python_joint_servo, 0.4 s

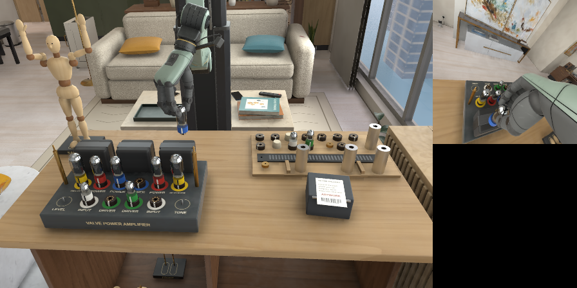R joints -7 19 116 -23 -105 36, 629 6 266, 3 8 -100, 77 -64 -2, 21, tips 20 36 148, 31 75 150, 7 75 150, -13 51 68. Torso joints 740. Base. Camera 1511 185 703, -84 -7 -53, -6 100 -4
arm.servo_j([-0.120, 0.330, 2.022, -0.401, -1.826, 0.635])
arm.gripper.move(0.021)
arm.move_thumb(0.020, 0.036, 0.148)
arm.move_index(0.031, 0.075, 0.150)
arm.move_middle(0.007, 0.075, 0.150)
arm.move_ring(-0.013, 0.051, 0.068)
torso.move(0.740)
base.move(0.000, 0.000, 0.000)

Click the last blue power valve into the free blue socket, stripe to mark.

arm.servo_j([0.088, 0.483, 1.821, -0.268, -1.696, 0.536])
arm.gripper.move(0.006)
arm.move_thumb(0.024, 0.073, 0.132)
arm.move_index(0.028, 0.055, 0.142)
arm.move_middle(0.007, 0.057, 0.141)
arm.move_ring(-0.013, 0.052, 0.068)
